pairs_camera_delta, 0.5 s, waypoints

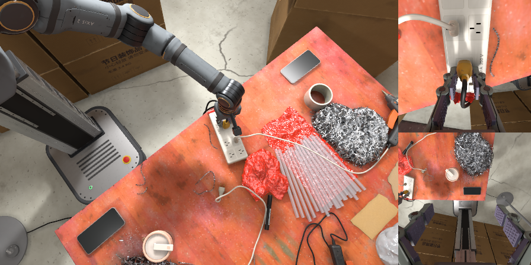R -178 268 389, 1 27 96, -77 61 -16, 106. L 95 -41 1011, 2 31 95, -94 32 -8, 25. Camera 1012, -1 -27 -96

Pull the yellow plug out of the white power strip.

R: position x=+0 y=+0 z=+0 | L: position x=-1 y=+0 z=+5 rotation rx=-6.3 ry=+1.9 rz=-0.6 grip=-25
